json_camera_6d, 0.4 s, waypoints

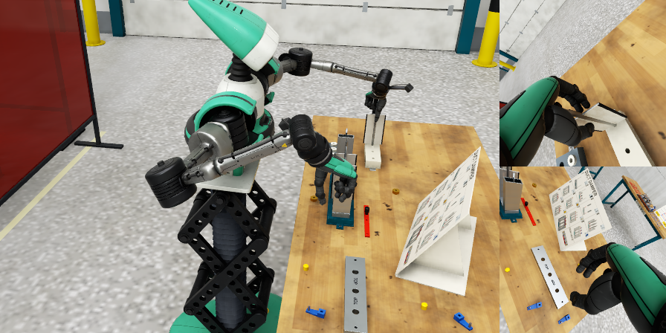R 194 73 1228, -2 87 49, 90 -20 39, 32, tips 15 23 124, 24 71 125, 6 70 125, -10 40 66, -22 39 60. L 517 -204 2122, -7 86 50, -16 48 -86, 24, tips 15 -27 124, 24 -66 125, 7 -66 125, -10 -40 66, -21 -39 59. Base. Camera 1012, 0 -87 -49
{"right": {"position": [0.194, 0.073, 1.228], "rotation": [-0.435, -0.445, 0.783, 0.900, -0.197, 0.388], "gripper": 0.032, "thumb": [0.015, 0.023, 0.124], "index": [0.024, 0.071, 0.125], "middle": [0.006, 0.070, 0.125], "ring": [-0.010, 0.040, 0.066], "little": [-0.022, 0.039, 0.060]}, "left": {"position": [0.517, -0.204, 2.122], "rotation": [0.985, 0.141, -0.099, -0.156, 0.483, -0.862], "gripper": 0.024, "thumb": [0.015, -0.027, 0.124], "index": [0.024, -0.066, 0.125], "middle": [0.007, -0.066, 0.125], "ring": [-0.010, -0.040, 0.066], "little": [-0.021, -0.039, 0.059]}, "base": [0.000, 0.000, 0.000]}

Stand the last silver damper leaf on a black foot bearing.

{"right": {"position": [0.194, 0.073, 1.228], "rotation": [-0.435, -0.445, 0.783, 0.900, -0.197, 0.388], "gripper": 0.032, "thumb": [0.015, 0.023, 0.124], "index": [0.024, 0.071, 0.125], "middle": [0.006, 0.070, 0.125], "ring": [-0.010, 0.041, 0.065], "little": [-0.021, 0.039, 0.060]}, "left": {"position": [0.517, -0.204, 2.122], "rotation": [0.985, 0.140, -0.099, -0.156, 0.483, -0.862], "gripper": 0.014, "thumb": [0.015, -0.032, 0.124], "index": [0.024, -0.062, 0.125], "middle": [0.007, -0.059, 0.125], "ring": [-0.010, -0.041, 0.065], "little": [-0.021, -0.039, 0.059]}, "base": [0.000, 0.000, 0.000]}
